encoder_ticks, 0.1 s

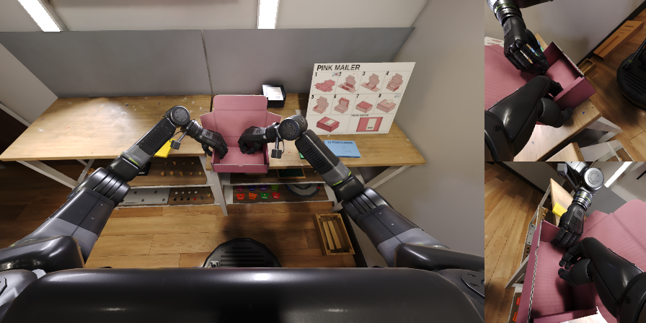R joints 39 23 -40 95 65 -65 -30, 482 -19 66, 8 20 -98, 35 91 22, 3, tips 15 38 124, 21 56 125, 4 57 125, -13 57 122, -28 59 109. L joints 50 28 -48 73 87 -79 -69, 491 112 21, 0 -6 -100, 11 99 -6, 15, tips 15 -35 123, 21 -65 124, 4 -64 124, -13 -63 120, -28 -65 109. Torso joints 307. Base. Head 0 54. Camera 78 0 586, 56 0 -83, 0 -100 0
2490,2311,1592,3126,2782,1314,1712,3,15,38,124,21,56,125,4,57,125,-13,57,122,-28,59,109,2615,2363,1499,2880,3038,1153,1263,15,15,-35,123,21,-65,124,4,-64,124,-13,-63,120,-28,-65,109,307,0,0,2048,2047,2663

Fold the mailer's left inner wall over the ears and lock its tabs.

2448,2324,1612,3240,2670,1321,1893,4,15,37,124,21,56,126,4,57,126,-13,57,122,-28,60,109,2613,2360,1497,2870,3034,1157,1258,0,17,-57,113,21,-53,121,4,-59,122,-13,-61,120,-28,-65,109,306,0,0,2048,2048,2663
